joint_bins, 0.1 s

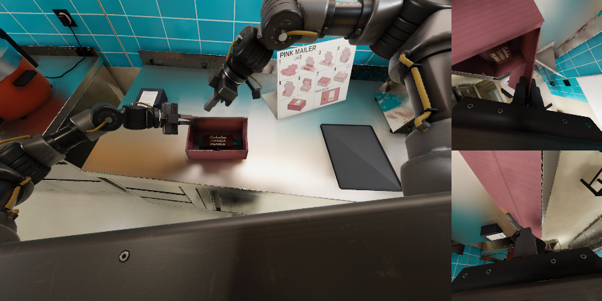R joints 99 23 -96 105 -50 10 94, 506 6 268, 1 57 -82, -99 9 5, 0. L joints 55 40 -71 96 -32 11 12, 556 65 151, 18 -90 -40, 78 -12 62, 8. Torso joints 837. Base. Camera 116 -7 654, 50 -5 -86, -11 -99 0

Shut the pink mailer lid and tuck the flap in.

128 124 127 131 129 121 133 0 129 128 128 129 127 128 129 0 126 128 128 128
